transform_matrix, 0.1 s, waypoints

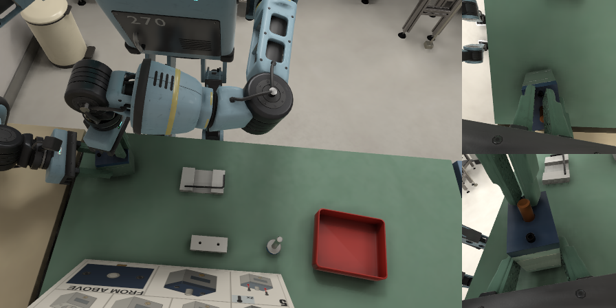R 451 -106 31, -19 80 -57, 97 24 0, 48. L 437 -59 85, 2 1 -100, 99 -16 2, 13. Base. Camera 769 176 740, -46 1 -89, -7 100 5
right matrix: -0.138 0.972 -0.193 0.451 0.556 0.237 0.796 -0.106 0.819 0.003 -0.573 0.031; gripper: 0.048
left matrix: 0.165 0.986 0.020 0.437 0.986 -0.165 0.015 -0.059 0.018 0.017 -1.000 0.085; gripper: 0.013
base: 0.000 0.000 0.000

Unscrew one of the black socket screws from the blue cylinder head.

right matrix: -0.129 0.974 -0.187 0.451 0.553 0.227 0.801 -0.107 0.823 0.000 -0.568 0.031; gripper: 0.038
left matrix: 0.657 0.754 0.020 0.437 0.754 -0.657 0.014 -0.058 0.023 0.006 -1.000 0.085
base: 0.000 0.000 0.001
